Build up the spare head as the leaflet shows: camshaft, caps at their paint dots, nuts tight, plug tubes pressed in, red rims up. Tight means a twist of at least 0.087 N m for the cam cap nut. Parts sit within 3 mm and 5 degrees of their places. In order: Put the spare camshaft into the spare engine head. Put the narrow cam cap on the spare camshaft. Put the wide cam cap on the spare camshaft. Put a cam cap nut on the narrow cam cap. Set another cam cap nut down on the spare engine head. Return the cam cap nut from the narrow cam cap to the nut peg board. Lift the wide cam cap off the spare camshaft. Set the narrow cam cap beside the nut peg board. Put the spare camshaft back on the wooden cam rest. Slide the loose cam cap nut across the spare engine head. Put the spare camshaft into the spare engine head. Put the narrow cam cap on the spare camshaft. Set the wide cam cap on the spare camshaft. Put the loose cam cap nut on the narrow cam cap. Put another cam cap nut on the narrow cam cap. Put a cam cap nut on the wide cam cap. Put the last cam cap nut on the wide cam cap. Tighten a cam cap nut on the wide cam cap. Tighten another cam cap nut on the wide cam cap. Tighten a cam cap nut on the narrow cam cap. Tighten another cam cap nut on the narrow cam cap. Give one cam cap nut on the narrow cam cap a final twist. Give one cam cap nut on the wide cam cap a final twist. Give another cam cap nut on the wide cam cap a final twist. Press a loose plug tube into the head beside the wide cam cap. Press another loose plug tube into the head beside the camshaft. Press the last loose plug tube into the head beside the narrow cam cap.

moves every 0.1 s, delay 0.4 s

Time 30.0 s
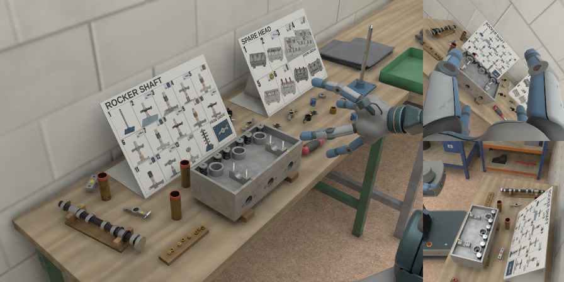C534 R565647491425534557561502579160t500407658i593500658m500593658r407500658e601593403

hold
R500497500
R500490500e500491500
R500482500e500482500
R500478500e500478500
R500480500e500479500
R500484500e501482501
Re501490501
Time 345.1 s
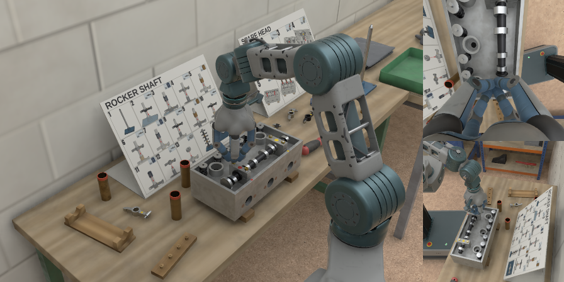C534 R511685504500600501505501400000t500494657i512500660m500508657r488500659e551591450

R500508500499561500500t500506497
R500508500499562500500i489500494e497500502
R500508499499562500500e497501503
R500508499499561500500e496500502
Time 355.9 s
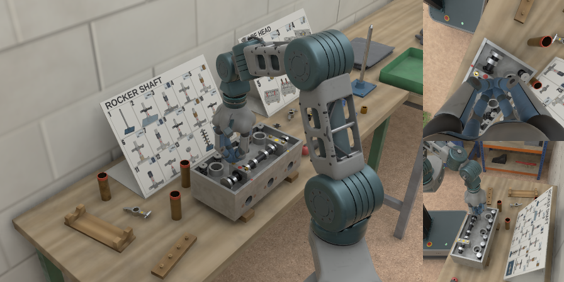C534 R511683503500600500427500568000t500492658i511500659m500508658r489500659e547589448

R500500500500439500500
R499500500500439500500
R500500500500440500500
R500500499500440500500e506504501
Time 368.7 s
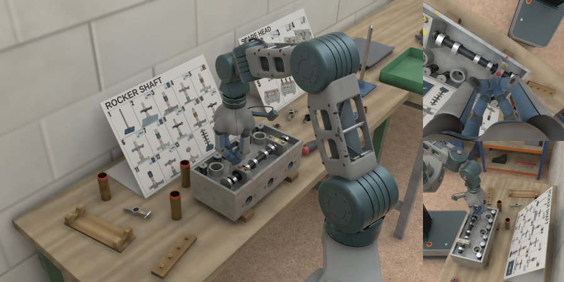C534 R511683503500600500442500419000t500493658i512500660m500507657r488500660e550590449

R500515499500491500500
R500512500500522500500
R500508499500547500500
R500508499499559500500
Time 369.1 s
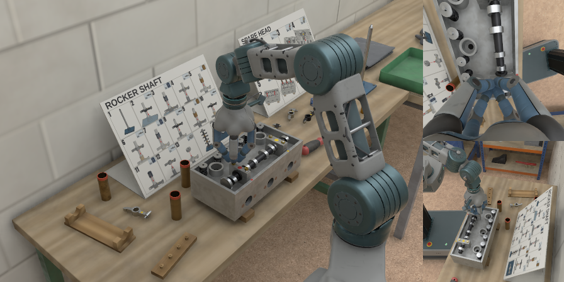C534 R511684504500600500510500400000t500493658i512500660m500507657r488500660e551592450

R500508499499562500500
R499508500499562499500e496502502
R499508500499562499500
R499508500499562500500
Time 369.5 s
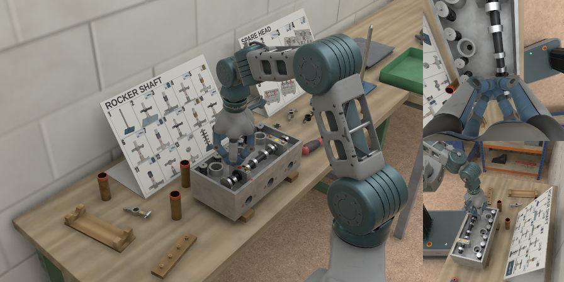C534 R511685504500600501460501408000t500494657i512500660m500506656r488500660e550591450

R499508500499562500500
R499508500499561500500t500510495i481500489m500487493r519500489
R499508500500561500500i480500489m500486493r521500489
R499508500500562500500
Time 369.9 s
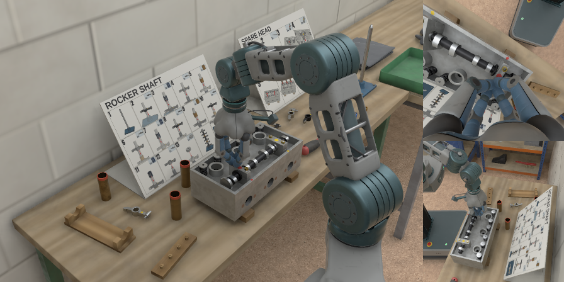C534 R511685503500600501407501464000t500494657i512500660m500506656r488500660e549591450

R500508500499562500500t500508496i484500491m500490495r517500491
R500508500499562500500i483500491m500489494e497501502
R500508500499562500500t500506497i487500493m500493496r514500493
R500508500499561500500i486500493
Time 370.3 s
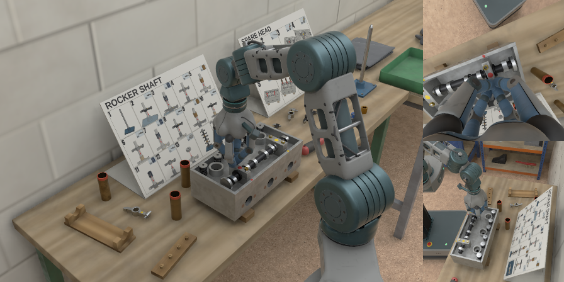C534 R511686503500600501413500550000t500494657i512500660m500506657r488500660e547589449

R500508500499561500500
R499508499499562500500
R498509497499562500500t500509496i484500492m500491495r518500490
R496510494499562500500t500513494i483500491m500490495r520500489
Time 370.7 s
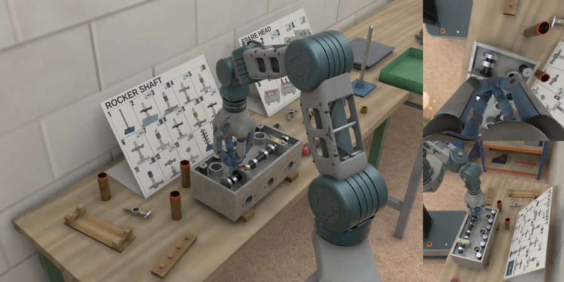C534 R511686504500600500496500600000t500494657i513500660m500506657r486500661e546589449

R498509499500562499500t500510495i482500490m500488493r518500489e494500500
R498508500499562500500t500506497i487500493m500492496r513500493
R498508500500562500500t500507497
R498508501500562500500i485500492m500491495r515500492
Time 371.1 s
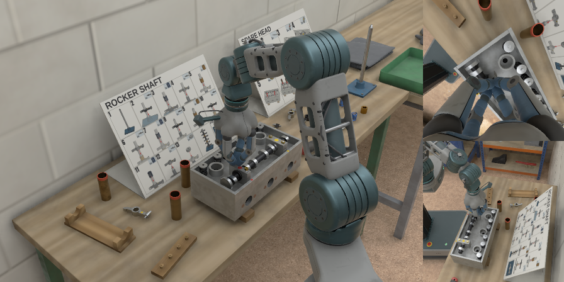C534 R512685504499600500576501565000t500493657i512500660m500507657r488500660e543588447

R498508501500562500500i487500493m500492496r513500493
R500508501499562499500
R500508500499558499500i488500493m500492496r515500492
R500508500500537499500i488500494m500493497r514500493
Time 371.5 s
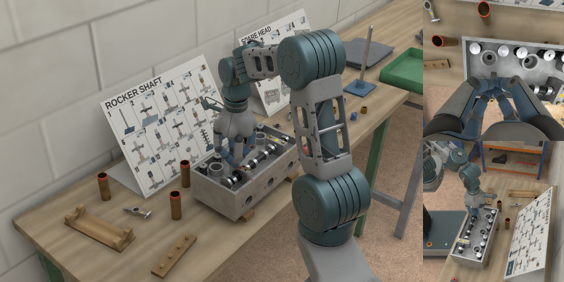C534 R511686503499600500598501482000t500493657i512500660m500507657r487500660e541587446

R500508499500514500500i487500493m500492496r514500493
Rt500506497i485500492m500491495r515500492
Rt500507496i483500491m500489495r517500491
R500506499499501499500
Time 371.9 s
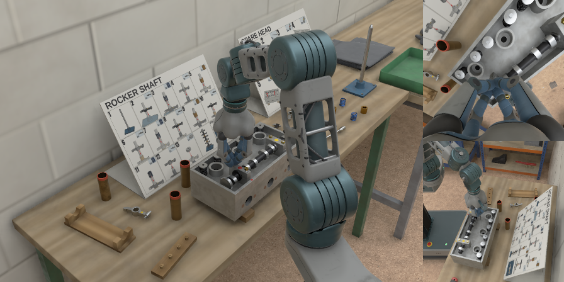C534 R511686504500600501560501420000t500494657i512500659m500507656r488500660e537587445

R500497499t500509495i481500489m500487493r520500489
R500488499499497500500t500510495i479500489m500486492r521500488e506498497
R502488499500476500500i480500489r521500489e510498497
R504494498500453500500i479500488r521500488e510499500
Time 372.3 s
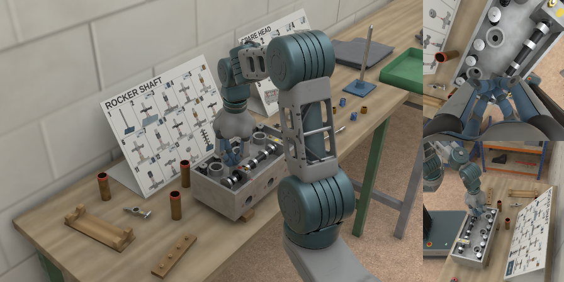C534 R511686504499600501558501419000t500494657i513500660m500506656r487500660e537587445

R503499498500442500500m500485491e510499501
R502500498500440500500t500511494
R503500497500439500500
R503500497500439500500
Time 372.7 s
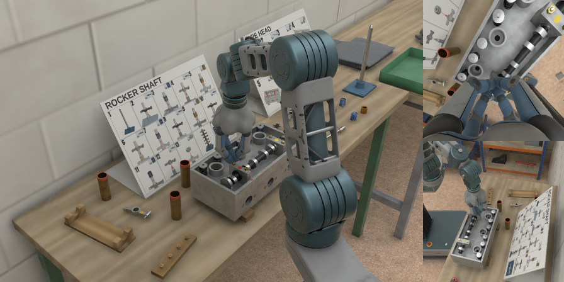C534 R512682503500600501576501435000t500494657i512500660m500507657r487500660e540586444

R503500497500439500500
R503500497499440500500
R503501498499440500500e511502503
R503501498500439500500
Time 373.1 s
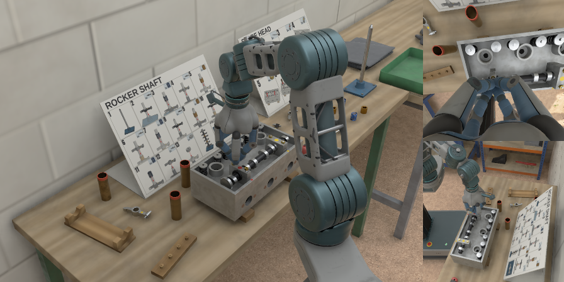C534 R513682502500600500598500518000t500493658i512500660m500507657r487500660e544586444

R503500498500439500500
R502500497500440500500
R502500497500440500500
R504500497500439500500
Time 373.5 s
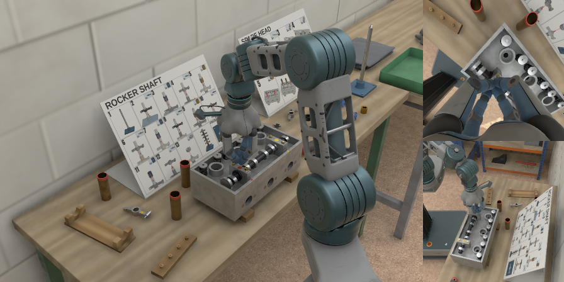C534 R514682501500600500547500588000t500493658i512500660m500507657r487500660e548587445

R504500497499439500500
R503500498499440500500
R502500498500440500500
R503500497500439500500e509502500
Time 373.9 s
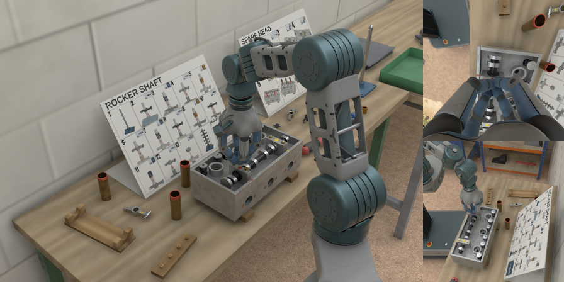C534 R516682500500600500450500587000t500493658i512500660m500507657r487500660e551587444

R503500497500439500500
R503500497500440500500
R502500497500440500500
R503500497500439500500
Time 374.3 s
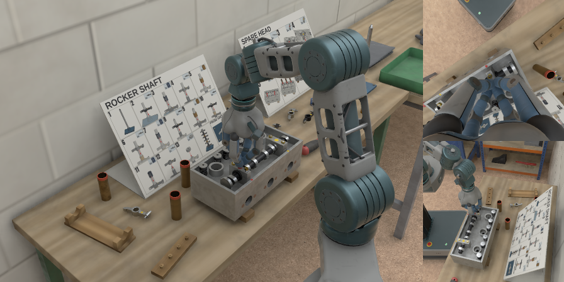C534 R517682499500600500401500515000t500493658i512500660m500507657r487500660e554587444

R503500498500439500500
R503500498501440500500
R502500497501439500500
R503501497500443500500
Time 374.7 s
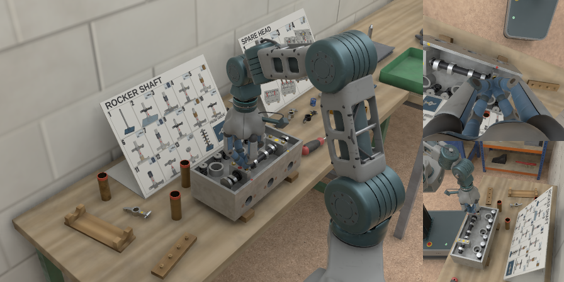C534 R518682497500600500419500441000t500493658i512500660m500507657r487500660e556588444

R502508498500464500500
R501515499500491500500
R500512500500523500500
R500509500499548500500t500508496i483500491m500488494r517500491e499502503
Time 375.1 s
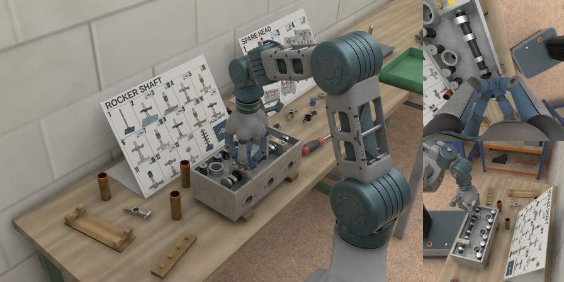C534 R519682496500600501496501400000t500493658i512500660m500507657r487500660e558588443

R500509500499560500500t500506497i487500493m500492496r513500493e498502503
R500508500499562500500e496501502
R500508500499562500500r513500493e495500502
R500508500499562500500e495500503
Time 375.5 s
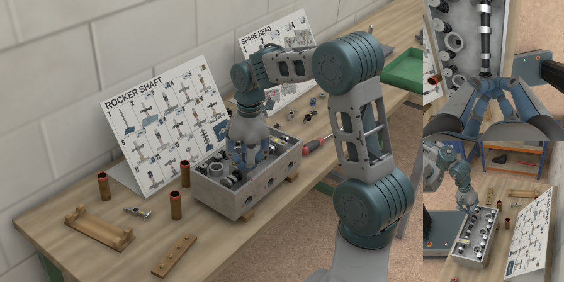C534 R519684496500600501493501400000t500494657i512500660m500507657r488500659e558588444

R500508500499562500500i486500493e495500503
R500508500499562499500i485500492m500490495r515500492
R500508500499562499500t500507496i484500491m500489494r516500491
R500508500499562500500t500508496i482500491m500487494r517500491
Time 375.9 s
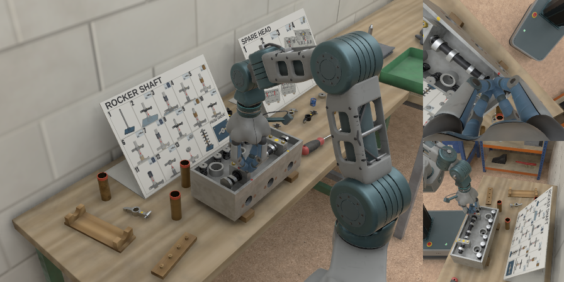C534 R520684496500600501418500443000t500494657i513500660m500508657r488500660e557587443

R500508500499562500500i483500491m500489494r516500491
R500508500499562500500t500506497i487500493m500492496r513500493
R500508500499562500500
R500508500500561500500e497500502
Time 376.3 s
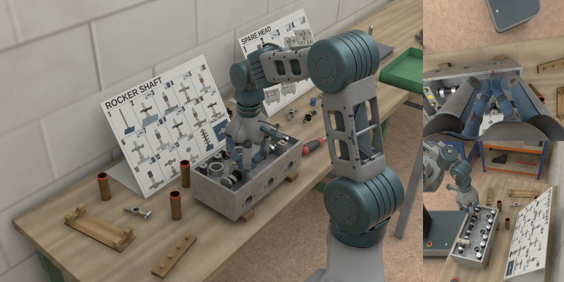C534 R520684496501600500404500529000t500494657i513500660m500508657r488500660e555587443

R500508500500562500500
R500508500499562500500
R500508500499562500500i486500493m500491496
R500508500500562500500t500506498
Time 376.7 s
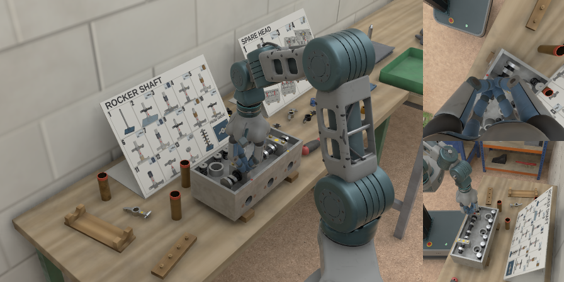C534 R520685496500600500463500593000t500494657i513500660m500508657r488500659e553586442

R500508500500562500500r513500494
R500508500499562500500
R500508501499562500500t500507497i485500493m500490495r515500493e493501501
R500508500499562499500t500505497i486500493m500491495r513500493e493501500
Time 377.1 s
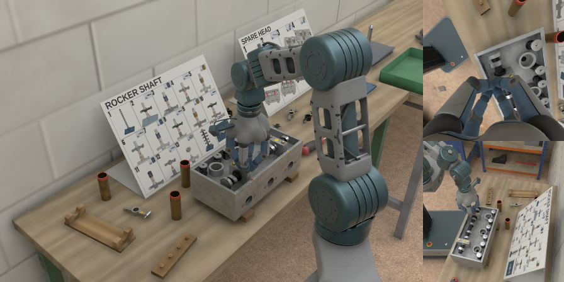C534 R519685496499600500559500581000t500494657i513500660m500508657r488500659e551585441

R501508500499562499500e491500499
R500508500500562499500r513500493e490499499
R500507500500562500500m500491496
R501507500499558500500
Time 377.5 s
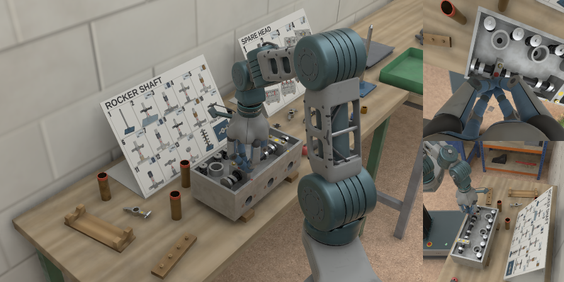C534 R519684496499600500599501516000t500494657i513500660m500508657r488500660e548585440

R500507500499537500500
R500507500500514499500
R500507500500503499500
hold
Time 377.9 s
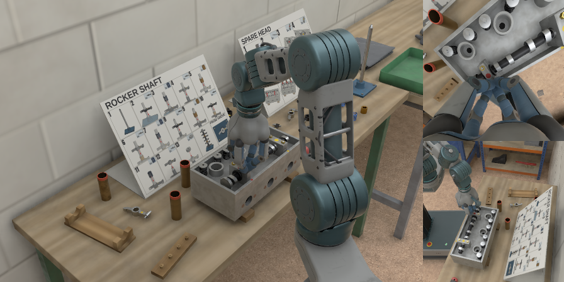C534 R519685496499600501574501433000t500493657i513500660m500508657r488500660e545584438

R500506500
R500499500
R500493500499497500500
R500492500500476500500t500507497i485500493m500490495r515500493
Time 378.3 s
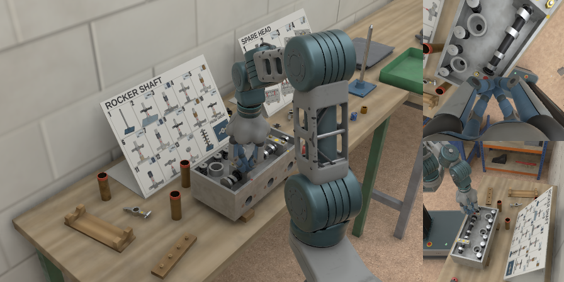C534 R519685496500600501558501418000t500493657i513500660m500508657r488500660e544584438

R501495500500453500500t500508496i484500491m500488494r516500491
R501499500500442500500t500509496i482500491m500487493r518500491
R500501500500440500500t500510495i481500490m500486492r519500490e511501505
R500500500500439500500i480500489m500485491r520500489
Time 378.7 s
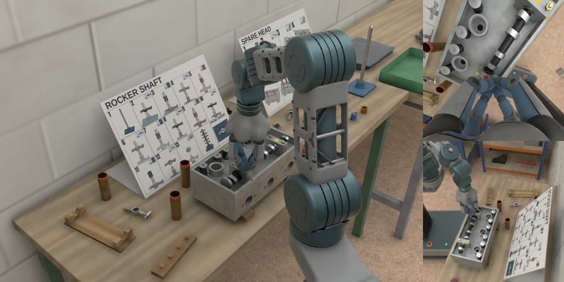C534 R519682496500600501569501428000t500493657i513500660m500508658r487500660e545584437

R500500500500439500500t500511494i479500488m500484491r521500488
R500500500500440500500
R500500500500440500500
R500500500500439500500
